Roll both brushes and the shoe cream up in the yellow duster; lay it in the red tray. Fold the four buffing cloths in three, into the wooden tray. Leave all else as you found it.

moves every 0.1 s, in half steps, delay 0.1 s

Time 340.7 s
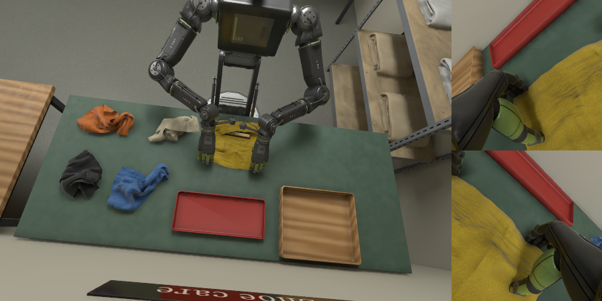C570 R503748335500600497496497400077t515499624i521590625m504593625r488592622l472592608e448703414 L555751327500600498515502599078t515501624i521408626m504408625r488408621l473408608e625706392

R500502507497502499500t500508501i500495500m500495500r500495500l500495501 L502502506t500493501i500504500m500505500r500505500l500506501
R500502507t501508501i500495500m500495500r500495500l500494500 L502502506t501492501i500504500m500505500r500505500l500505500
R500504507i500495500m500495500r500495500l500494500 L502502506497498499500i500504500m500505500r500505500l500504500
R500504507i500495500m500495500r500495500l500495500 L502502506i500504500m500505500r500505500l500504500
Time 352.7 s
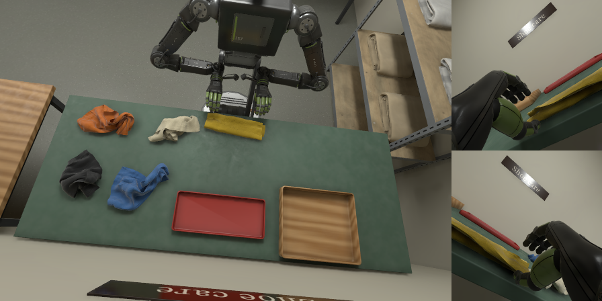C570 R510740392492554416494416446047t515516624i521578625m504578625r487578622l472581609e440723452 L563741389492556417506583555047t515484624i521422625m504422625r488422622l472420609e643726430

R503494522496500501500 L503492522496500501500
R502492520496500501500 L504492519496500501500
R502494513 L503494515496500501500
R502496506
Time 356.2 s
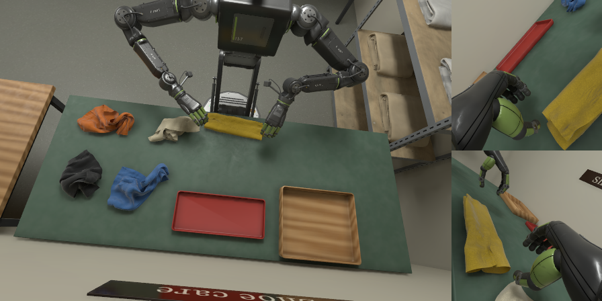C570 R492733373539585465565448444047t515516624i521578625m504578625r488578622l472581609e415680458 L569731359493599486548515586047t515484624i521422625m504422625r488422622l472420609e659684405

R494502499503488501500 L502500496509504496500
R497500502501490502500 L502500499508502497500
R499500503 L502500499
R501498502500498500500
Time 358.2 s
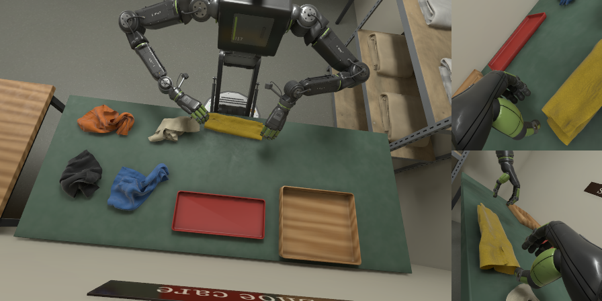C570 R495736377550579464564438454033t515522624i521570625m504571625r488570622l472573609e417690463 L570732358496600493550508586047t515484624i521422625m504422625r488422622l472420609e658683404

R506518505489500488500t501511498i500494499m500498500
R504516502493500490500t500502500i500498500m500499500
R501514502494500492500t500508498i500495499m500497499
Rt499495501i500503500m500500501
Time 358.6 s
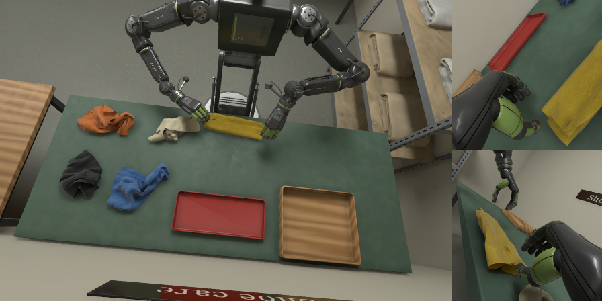C570 R496740378557572459558430458024t516528623i521567625m504569625r488570622l472572609e420698466 L570732358496600493550508586047t515484624i521422625m504422625r488422622l472420609e658683404

R502502503i500503501m500501501
Ri500504501
hold
R500496500
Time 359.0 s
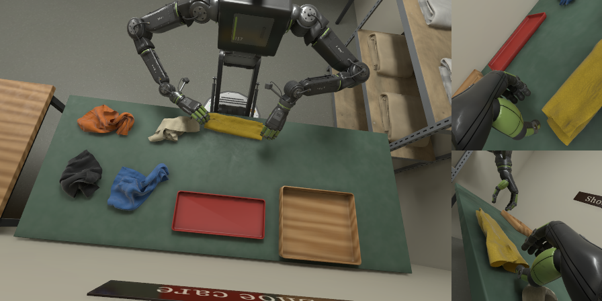C570 R496741378557571459557429459030t515525624i521569626m504570626r488570622l472572609e420698467 L570732358496600493550508586047t515484624i521422625m504422625r488422622l472420609e658683404

R504490495500496500500
R505486489501490502500
R508484487501484502500
R513488486502482503500
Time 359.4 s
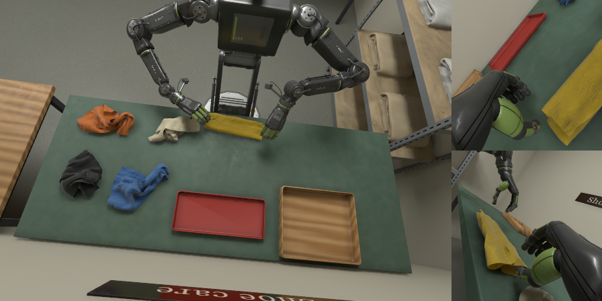C570 R497739376559571462560430462030t515524624i521570625m504570626r488570622l472572609e420697462 L570731358496600493550508586047t515484624i521422625m504422625r488422622l472420609e658683404

R518492490502486503500
R520494494502488503500
R519496496501488504500
R517500496501488504500
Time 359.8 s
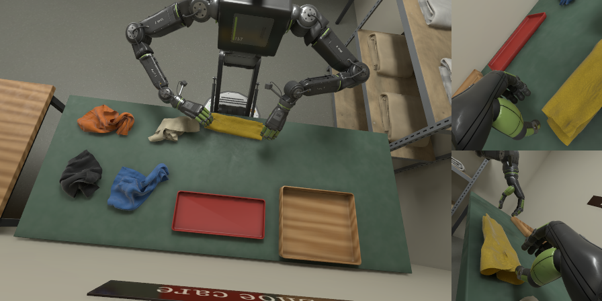C570 R500738374561573470566432468030t515524624i521570625m504570626r488570622l472572609e420697455 L570732358496600493550508586047t515484624i521422625m504422625r488422622l472420609e658683404

R512508499
R507516503
R502518503
R502512503
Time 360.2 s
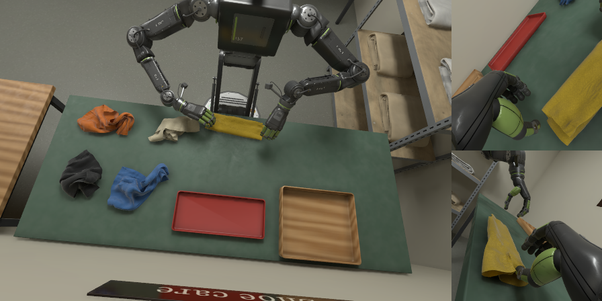C570 R502741374561574473568433470030t515524624i521570625m504570626r488570622l472572609e422699453 L570732358496600493550508586047t515484624i521422625m504422625r488422622l472420609e658683404

R502506503
hold
hold
hold
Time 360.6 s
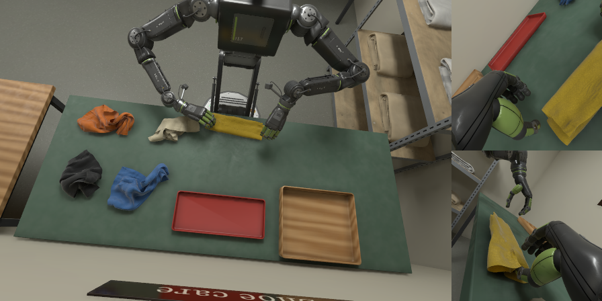C570 R503742374561574473568433470030t515524624i521570625m504570626r488570622l472572609e422700453 L570732358496600493550508586047t515484624i521422625m504422625r488422622l472420609e658683404

R502496506
R504494512
R505492514
R505490514
R505488511
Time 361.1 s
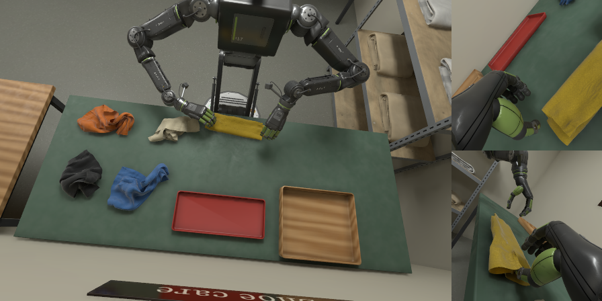C570 R503741376561574473568433470030t515524624i521570625m504570626r488570622l472572609e421698455 L570732358496600493550508586047t515484624i521422625m504422625r488422622l472420609e658683404

R505488511
R504488509
R504486509
R503486508
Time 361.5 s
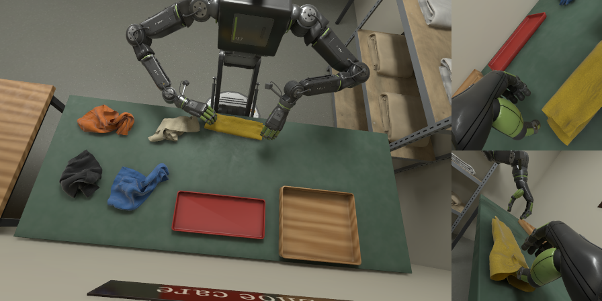C570 R504739378561574473568433470030t515524624i521570625m504570626r488570622l472572609e420697456 L570732358496600493550508586047t515484624i521422625m504422625r488422622l472420609e658683404

R502488506
hold
R499496503
hold
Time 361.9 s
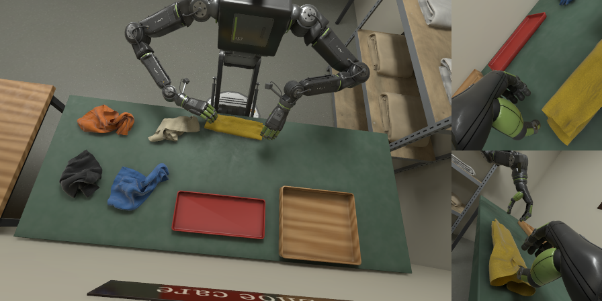C570 R504737379561574473568433470030t515524624i521570625m504570626r488570622l472572609e420696456 L570732358496600493550508586047t515484624i521422625m504422625r488422622l472420609e658683404

hold
R499500503t500505500i500495500m500494500r500495500l500495500
R498500504
R498500504i500494500m500494500r500495500l500495500
R498500504t500504500i500494500m500494500r500495500l500495500
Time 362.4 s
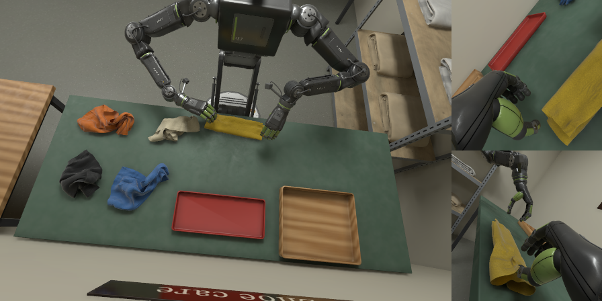C570 R504737379561574473568433470022t515528624i521565626m504565626r488566622l472568609e420696457 L570732358496600493550508586047t515484624i521422625m504422625r488422622l472420609e658683404

R498500504t500503500i500494500m500494500r500495500l500495500
R498500504t500503500i500494499m500494499r500495500l500495500
R498500504t500504500i500494499m500494499r500495500l500495500
R498498504t500504500i500495500m500494500r500495500l500495500
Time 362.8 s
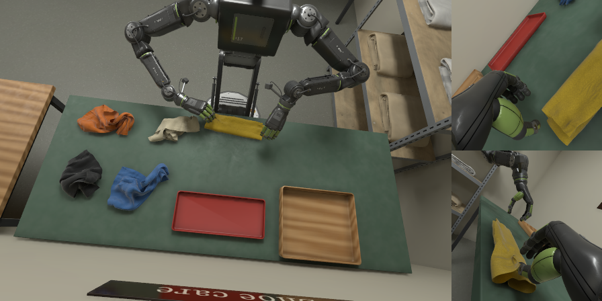C570 R503738380561574473568433470011t515532624i521558625m504558625r488560622l472562609e419695457 L570732358496600493550508586047t515484624i521422625m504422625r488422622l472420609e658683404

R498498504t500504500r500494500l500495500
R498500504t500504500i500496500m500495500r500494500l500495500
R496500505t500504500i500495500m500494500r500494500l500495500
Rt500504500i500495500m500494500r500494500l500495500
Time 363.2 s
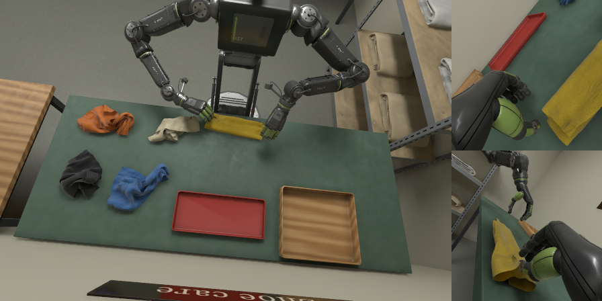C570 R502738380561574473568433470001t515537624i521553625m504552626r487553622l472556609e419695458 L570732358496600493550508586047t515484624i521422625m504422625r488422622l472420609e658683404

R499500503t500504500i500495499r500495500l500495500
Rt500505500i500495498l500495500
Rt500505500i500496499
Rt500507499
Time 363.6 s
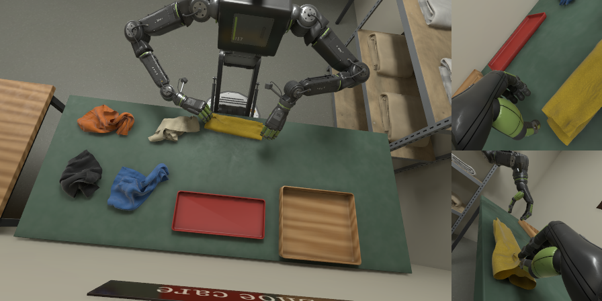C570 R502738380561574473568433470000t515539625i521550625m504547626r487548622l472550609e419695458 L570732358496600493550508586047t515484624i521422625m504422625r488422622l472420609e658683404

Rt500507499
Rt500507498i500497499m500498499
Rt502518493i499490496m501495497
Rt504531484i498483492m501491494
Rt506540476i497477488m501488492
